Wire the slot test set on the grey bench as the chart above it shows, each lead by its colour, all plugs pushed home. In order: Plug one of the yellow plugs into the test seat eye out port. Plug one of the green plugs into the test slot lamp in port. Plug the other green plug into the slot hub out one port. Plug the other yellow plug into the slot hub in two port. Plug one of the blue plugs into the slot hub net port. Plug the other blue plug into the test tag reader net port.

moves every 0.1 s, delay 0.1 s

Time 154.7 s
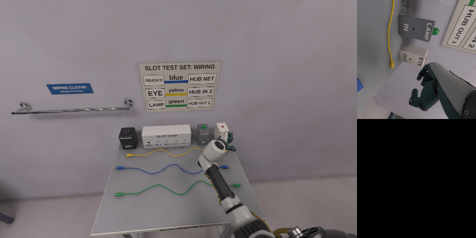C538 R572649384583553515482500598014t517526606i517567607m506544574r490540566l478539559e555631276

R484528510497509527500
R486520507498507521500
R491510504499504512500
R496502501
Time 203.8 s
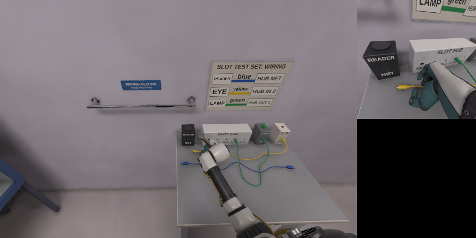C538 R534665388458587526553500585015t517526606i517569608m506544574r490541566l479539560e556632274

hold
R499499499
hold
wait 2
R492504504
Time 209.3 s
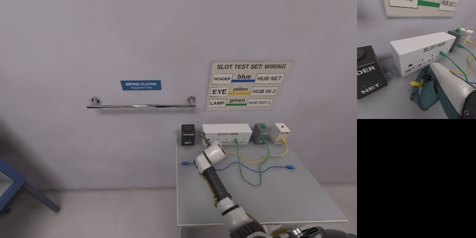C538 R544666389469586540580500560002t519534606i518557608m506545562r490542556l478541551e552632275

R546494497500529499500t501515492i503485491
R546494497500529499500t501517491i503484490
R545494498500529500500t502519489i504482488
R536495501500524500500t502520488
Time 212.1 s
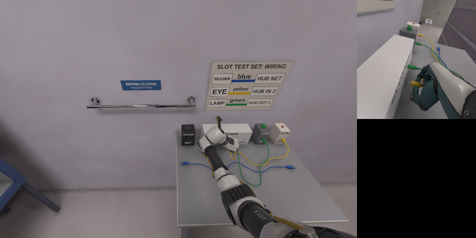C538 R573665396506591540599500485003t518534606i519557608m506546563r490544555l478542550e548621299

R499497504i501491495
R499497504
R500498505
R499497506
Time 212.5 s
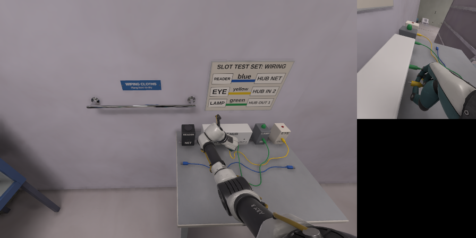C538 R573665398507592537598499482002t518534606i519557608m506545563r490544556l478542551e545617303

R499498505
R499498503
hold
Rt502511495i502489493
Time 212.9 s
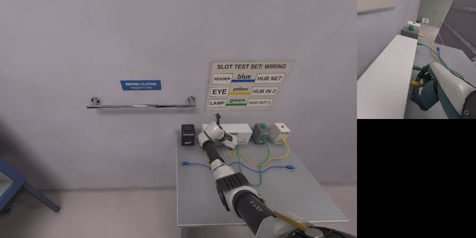C538 R573665400507593537598499482002t517534606i519557608m506545563r490544556l478542551e544615306

Rt502513494i502487492
Rt502515493i500485491
Rt503512494i499487493
Ri501489494
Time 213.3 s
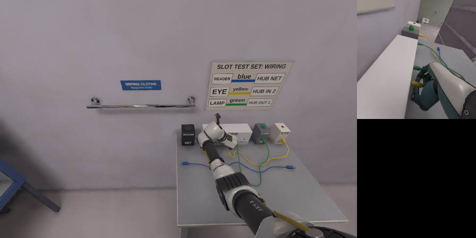C538 R573665400507592538598499482001t517534606i519557607m506545563r490544556l478542551e543615306

Rt503510495i502491495
Rt502512494i502489494
R501498497t503515492i503486491
R501498492
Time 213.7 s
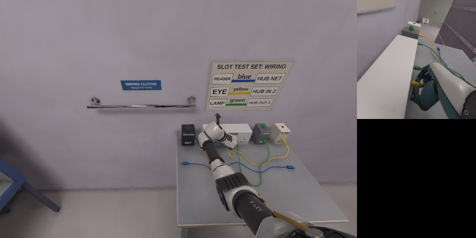C538 R573664400507592538598499483002t517534606i518557607m506545563r490544556l478542551e544615306

R501498488
R500498487i503486492
R500499489502497500500t501510495i502491495m500501499l500500499
R501499492504494500500t501509496i502492496
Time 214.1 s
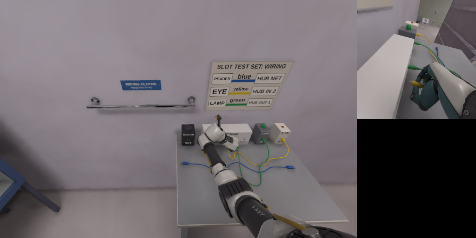C538 R573665396507592538599500484002t518534606i519557607m506545562r490544555l478542551e546619301

R502500494506491500500
R503500495508488500500i501491495m500500501
R503500495507488500500
R502499496506492500500
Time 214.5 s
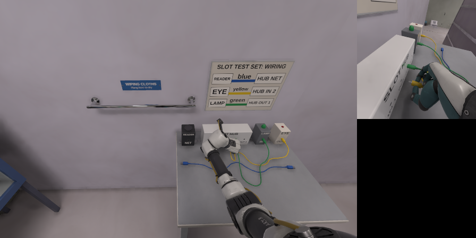C538 R575665394501588547600500498002t518534606i519557608m506546563r490544555l478542550e553625291

R500498497504495500500
R499499498
hold
hold
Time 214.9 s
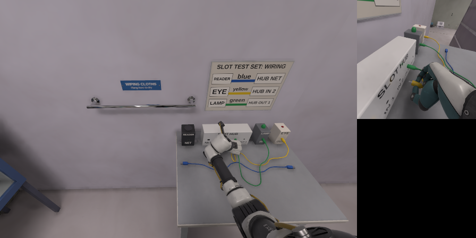C538 R575665394498587550600500503002t518534606i519557608m506546563r490544555l478542550e555626289

hold
hold
R498497502497501500500
R497496505494502500500
R495495507491503500500
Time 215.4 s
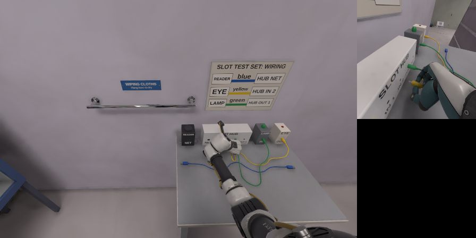C538 R574665395499588548600500502002t518534606i519557608m506546563r490544555l478542550e555626290

R495495507490503500500
R496495506493503500500
R498497505
R499498505499500499500
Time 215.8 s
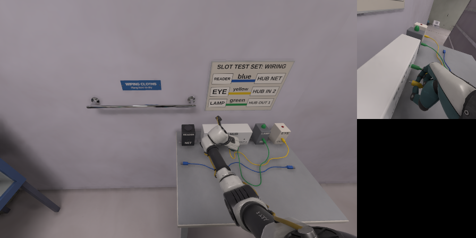C538 R573664398500593538600501498002t518534606i519557608m506546563r490544555l478542550e549621299

R500498506
R499497506
R499497505
R499498503
